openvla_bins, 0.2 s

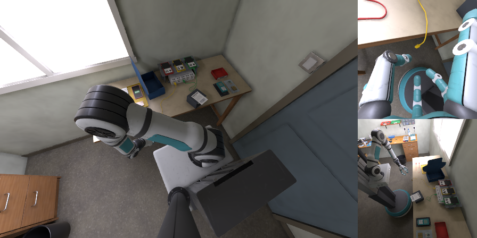R -180 104 858, 30 -24 92, 71 70 -5, 45, tips 0 -33 147, 113 -37 129, 17 24 147, -17 24 147, -113 -37 129. Base. Camera 1692, 0 -46 -89

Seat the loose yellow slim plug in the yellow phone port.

130 132 133 140 134 114 51 128 130 126 128 128 128 126 126 126 130 126 126 129 128 129 128 128 128
